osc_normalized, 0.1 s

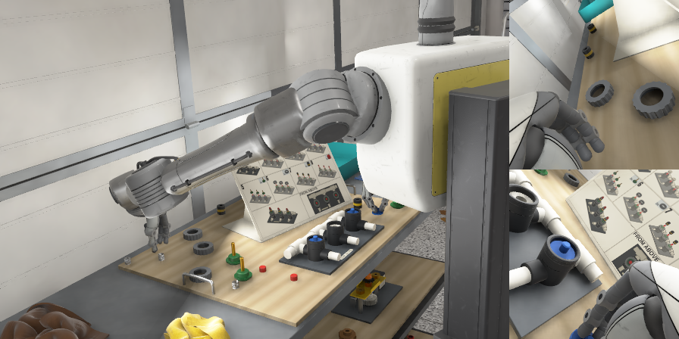R 568 -322 56, 0 -1 -100, 70 72 0, 3, tips 17 39 134, 25 58 136, 7 59 135, -11 44 63. L 753 333 65, 0 0 -100, -71 70 0, 39, tips 14 -23 134, 26 -78 135, 6 -79 135, -11 -43 71. Base. Camera -700 833 741, 83 -47 -30, -52 -85 -7

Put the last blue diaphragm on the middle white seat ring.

[-0.006, 0.040, 0.066, 0.000, 0.006, 0.037, 1.00, 0.000, 0.000, 0.000, 0.000, 0.000, 0.000, 0.000, 0.000, 0.000, 0.000, 0.000, 0.000, 0.000, 0.000, 0.000, 0.000, 0.000, 0.000, 0.25, 0.000, 0.000, 0.000, 0.000, 0.000, 0.000, 0.000, 0.000, 0.000, 0.000, 0.000, 0.000, 0.000, 0.000, 0.000]
